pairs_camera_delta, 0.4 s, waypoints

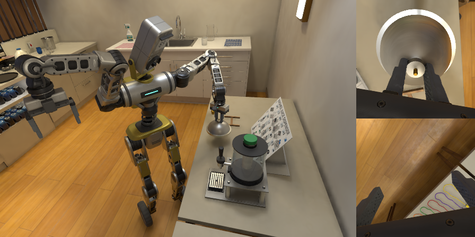R -399 27 704, 8 83 55, 81 -38 46, 110. L 264 10 1353, 8 83 55, -74 -32 60, 27. Base. Camera 941, -8 -83 -55

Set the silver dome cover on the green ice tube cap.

R: position x=+0 y=+0 z=+0 | L: position x=+8 y=-52 z=-137 rotation rx=-0.6 ry=-7.4 rz=-4.8 grip=-27 | base forward=+0 left=+0 turn_left=+0.0
